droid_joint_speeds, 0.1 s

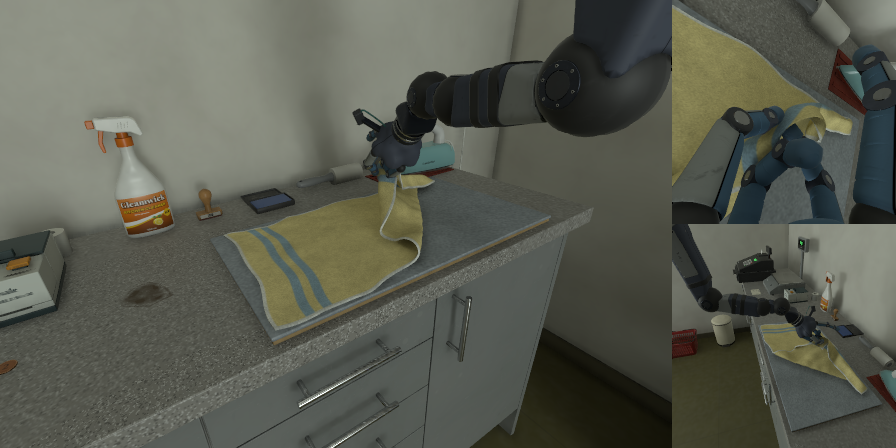R joints -5 7 84 0 -44 90, 522 44 1034, 73 6 -68, 8 -100 0, 0, tips 0 -11 148, 86 0 147, 0 5 142, 21 0 94. Torso joints 641. Base. Camera -193 299 1267, 88 -18 -43, -22 -97 -5

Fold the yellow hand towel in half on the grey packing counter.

[-0.14, 0.13, -0.29, -0.08, 0.15, -0.06, 1.00, 0.000, 0.000, 0.000, 0.000, 0.000, 0.000, 0.000, 0.000, 0.000, 0.000, 0.000, 0.000, 0.000, 0.000, 0.000, 0.00]
